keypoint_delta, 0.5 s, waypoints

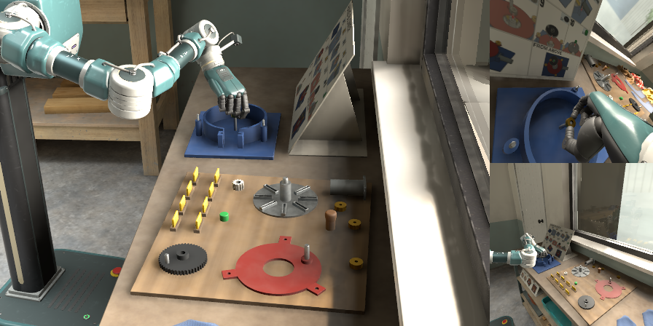R -51 860 1838, 1 100 -1, 63 -1 -77, 6, tips 18 32 106, 18 61 108, 6 45 65, -10 42 58, -22 41 52. Base. Camera 906, -1 47 88, 100 3 0

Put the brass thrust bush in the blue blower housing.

R500508500504500495496500504t500502499i501496498m500500500r500500500l501499501
